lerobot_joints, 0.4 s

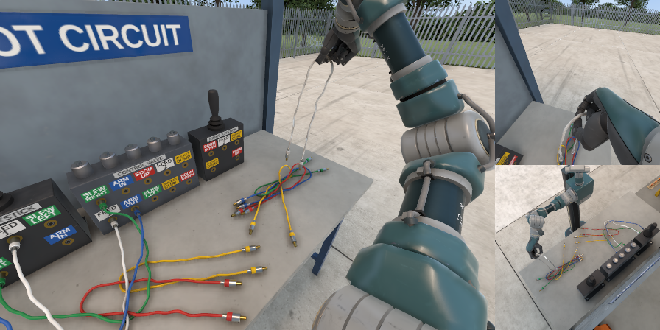R joints 154 80 -108 80 -126 101 -98, 436 -633 441, 53 -2 -85, -3 -100 0, 0, tips 17 42 107, 19 51 108, 7 45 63, -10 43 56, -22 42 51. Torso joints 659. Base. Head -42 36. Camera 117 -65 536, 60 -54 -59, -67 -74 0
{"j1.pos": 154.1, "j2.pos": 79.5, "j3.pos": -108.2, "j4.pos": 79.6, "j5.pos": -126.1, "j6.pos": 101.4, "j7.pos": -98.3, "grip.pos": 0, "thumb_x.pos": 16.7, "thumb_y.pos": 42.4, "thumb_z.pos": 106.9, "index_x.pos": 19.5, "index_y.pos": 50.8, "index_z.pos": 108.2, "middle_x.pos": 6.9, "middle_y.pos": 45.3, "middle_z.pos": 62.8, "ring_x.pos": -10.1, "ring_y.pos": 42.8, "ring_z.pos": 55.7, "little_x.pos": -22.0, "little_y.pos": 42.2, "little_z.pos": 51.1, "t1.pos": 659.0, "forward.pos": 0.0, "left.pos": 0.0, "turn_left.pos": 0.0, "pan.pos": -42.0, "tilt.pos": 35.9}

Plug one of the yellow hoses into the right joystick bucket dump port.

{"j1.pos": 158.2, "j2.pos": 87.9, "j3.pos": -102.4, "j4.pos": 98.3, "j5.pos": -124.9, "j6.pos": 109.8, "j7.pos": -92.7, "grip.pos": 0, "thumb_x.pos": 20.9, "thumb_y.pos": 62.5, "thumb_z.pos": 91.9, "index_x.pos": 24.0, "index_y.pos": 32.1, "index_z.pos": 92.7, "middle_x.pos": 6.9, "middle_y.pos": 45.3, "middle_z.pos": 62.8, "ring_x.pos": -10.3, "ring_y.pos": 42.5, "ring_z.pos": 56.0, "little_x.pos": -21.4, "little_y.pos": 41.3, "little_z.pos": 51.7, "t1.pos": 659.0, "forward.pos": 0.0, "left.pos": 0.0, "turn_left.pos": 0.0, "pan.pos": -42.0, "tilt.pos": 35.9}
